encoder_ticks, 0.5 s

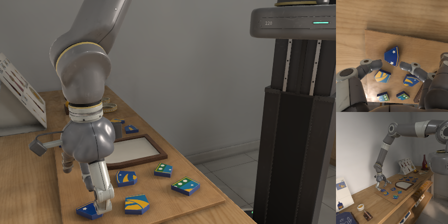R joints 21 69 11 80 -31 39 98, 654 -159 47, -1 -3 -100, -30 -95 3, 42, tips 0 -36 160, 30 123 158, 0 29 159, -30 123 158. Torso joints 902. Camera 904 282 387, -70 -64 -31, -68 74 -1
2292,2828,2169,2960,1691,2491,3161,42,0,-36,160,30,123,158,0,29,159,-30,123,158,902

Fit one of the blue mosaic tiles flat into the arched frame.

2293,2831,2169,2958,1693,2488,3161,43,0,-34,157,30,124,156,0,32,160,-30,125,157,902
